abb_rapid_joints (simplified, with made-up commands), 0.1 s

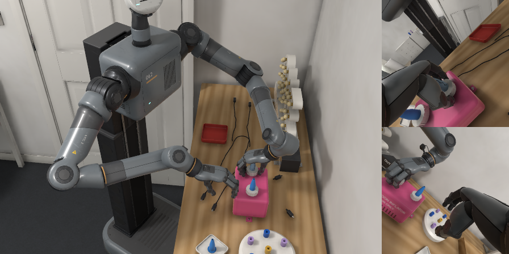R joints 6 66 -43 136 3 -43 50, 484 -137 222, 33 7 -94, 81 49 32, 55, tips 17 11 124, 27 82 125, 6 83 125, -16 83 121. L joints 54 33 -59 80 97 -100 -110, 490 90 123, -1 0 -100, 96 29 -1, 42, tips 17 -18 123, 26 -76 125, 6 -77 124, -15 -75 121. Torso joints 770. Base. Camera 891 -936 1284, -42 63 -66, 83 56 0
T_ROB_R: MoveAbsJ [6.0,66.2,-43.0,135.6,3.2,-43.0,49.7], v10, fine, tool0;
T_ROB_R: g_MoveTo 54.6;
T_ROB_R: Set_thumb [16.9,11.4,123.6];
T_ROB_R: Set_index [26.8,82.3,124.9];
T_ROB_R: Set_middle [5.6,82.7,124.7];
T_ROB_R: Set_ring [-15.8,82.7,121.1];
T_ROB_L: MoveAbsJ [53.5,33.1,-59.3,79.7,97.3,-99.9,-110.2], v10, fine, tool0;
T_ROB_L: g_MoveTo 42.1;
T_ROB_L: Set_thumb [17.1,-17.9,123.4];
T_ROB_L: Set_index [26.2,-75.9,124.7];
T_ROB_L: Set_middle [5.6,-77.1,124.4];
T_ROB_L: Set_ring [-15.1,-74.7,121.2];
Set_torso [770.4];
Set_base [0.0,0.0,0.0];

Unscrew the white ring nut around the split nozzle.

T_ROB_R: g_MoveTo 54.5;
T_ROB_R: Set_thumb [17.0,11.3,123.5];
T_ROB_R: Set_index [26.7,82.4,124.9];
T_ROB_R: Set_middle [5.6,82.0,124.7];
T_ROB_R: Set_ring [-16.2,83.1,121.1];
T_ROB_L: MoveAbsJ [53.9,32.7,-59.6,79.3,97.3,-100.7,-110.7], v20, fine, tool0;
T_ROB_L: g_MoveTo 38.8;
T_ROB_L: Set_thumb [17.1,-16.3,123.6];
T_ROB_L: Set_index [26.1,-71.5,124.9];
T_ROB_L: Set_middle [5.6,-72.7,124.5];
T_ROB_L: Set_ring [-15.1,-69.7,121.2];
